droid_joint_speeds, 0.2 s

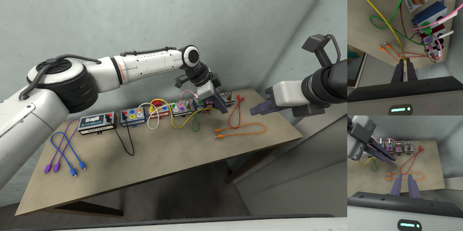R joints 128 77 -114 139 80 -79 62, 411 -290 1036, 47 0 -88, 0 -100 0, 21. L joints 88 -5 -95 56 121 -55 130, 492 -221 963, -11 -64 -76, 98 -18 1, 11. Torso joints 373. Base. Head -2 50. Camera 147 -3 1338, 65 -3 -76, -4 -100 0

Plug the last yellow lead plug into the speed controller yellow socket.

[0.00, 0.00, 0.00, 0.00, 0.00, 0.00, 0.00, 0.84, 0.25, -0.10, 0.04, -0.31, 0.00, -1.04, -0.72, 1.00, 0.000, 0.000, 0.000, 0.00, 0.00, 0.00]
